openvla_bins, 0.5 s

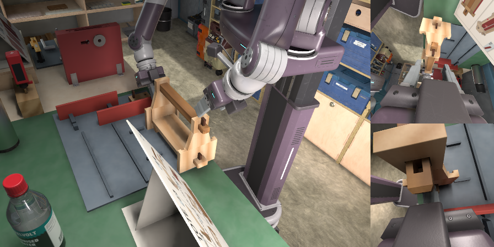R -96 -71 999, 28 96 9, -86 29 -42, 0. L 63 -41 695, -33 30 89, -87 28 -41, 56. Camera 656, 4 -77 -63

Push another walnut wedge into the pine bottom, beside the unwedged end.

130 139 134 128 128 128 0 129 127 129 128 128 128 152
